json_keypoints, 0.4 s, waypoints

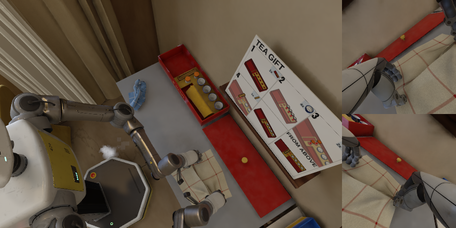R 579 -381 51, 0 0 -100, 100 1 0, 0, tips 17 43 135, 23 53 135, 6 54 135, -12 52 132. L 583 -185 16, 0 0 -100, -100 0 0, 45, tips 14 -20 134, 24 -81 135, 6 -82 135, -11 -82 131. Base. Camera 448 -347 1169, 14 37 -92, 88 -48 -6
{"right": {"points": [579.1, -381.0, 170.6, 569.0, -380.8, 50.6, 589.0, -380.7, 50.6], "thumb": [17.3, 43.4, 134.8], "index": [22.8, 53.3, 135.3], "middle": [6.3, 54.2, 135.1], "ring": [-11.5, 51.6, 131.7]}, "left": {"points": [582.3, -184.2, 135.9, 550.2, -184.6, 15.7, 615.5, -184.6, 16.0], "thumb": [13.6, -20.0, 133.9], "index": [24.5, -81.3, 135.3], "middle": [6.3, -81.6, 135.0], "ring": [-11.4, -82.0, 131.4]}, "base": [0.0, 0.0, 0.000]}

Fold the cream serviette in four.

{"right": {"points": [579.2, -381.1, 170.6, 569.2, -380.9, 50.6, 589.2, -380.8, 50.6], "thumb": [19.3, 66.5, 124.8], "index": [21.1, 39.1, 129.4], "middle": [5.7, 48.8, 132.4], "ring": [-11.5, 51.9, 131.7]}, "left": {"points": [582.4, -184.1, 134.0, 554.8, -184.4, 13.9, 610.8, -184.4, 14.1], "thumb": [14.7, -24.7, 133.9], "index": [24.7, -75.4, 135.3], "middle": [6.3, -77.5, 135.0], "ring": [-11.4, -75.4, 131.4]}, "base": [-0.1, -0.1, 0.000]}
